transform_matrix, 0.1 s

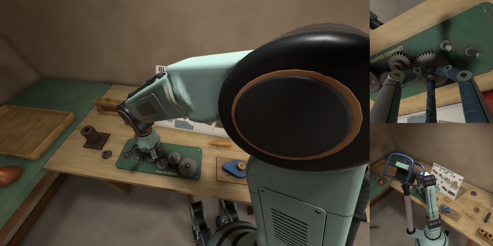R 347 289 42, -1 1 -100, 95 31 -1, 24, tips 0 -20 146, 17 9 145, -17 9 145. Base. Camera 66 196 557, 62 -12 -78, -19 -98 0
matrix: -0.306 0.952 -0.011 0.347 0.952 0.306 0.008 0.289 0.011 -0.008 -1.000 0.042; gripper: 0.024; thumb: 0.000 -0.020 0.146; index: 0.017 0.009 0.145; middle: -0.017 0.009 0.145
base: 0.000 0.000 0.000

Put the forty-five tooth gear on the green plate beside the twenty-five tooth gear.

matrix: -0.306 0.952 -0.011 0.348 0.952 0.306 0.008 0.292 0.011 -0.008 -1.000 0.063; gripper: 0.038; thumb: 0.000 -0.029 0.147; index: 0.024 0.014 0.146; middle: -0.024 0.013 0.146
